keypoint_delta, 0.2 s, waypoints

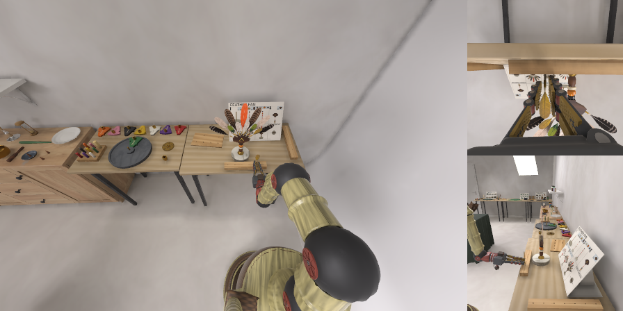R 160 879 607, -3 18 98, -100 5 -3, 16. Base. Camera 938, 0 79 62, 100 0 0

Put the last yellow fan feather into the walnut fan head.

R499498509501500501501501501 B500500500
